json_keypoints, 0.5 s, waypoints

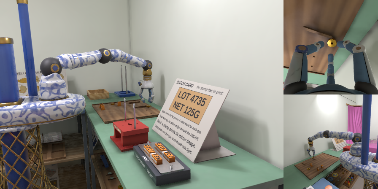R 682 175 58, -1 -1 -100, 98 -17 -1, 40, tips 0 -28 147, 25 14 147, -24 14 147. Base. Camera 96 -1410 422, 32 93 -18, 94 -33 -3
{"arm": {"points": [683.0, 176.3, 178.4, 652.4, 180.7, 58.6, 711.8, 170.1, 58.2], "thumb": [0.0, -28.3, 147.0], "index": [24.7, 13.8, 146.5], "middle": [-24.3, 13.9, 146.8]}, "base": [0.0, 0.0, 0.000]}

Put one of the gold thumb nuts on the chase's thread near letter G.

{"arm": {"points": [686.2, 176.9, 167.8, 656.4, 181.0, 47.8, 716.2, 170.9, 47.9], "index": [24.6, 14.1, 147.3], "middle": [-24.5, 14.1, 146.9]}}
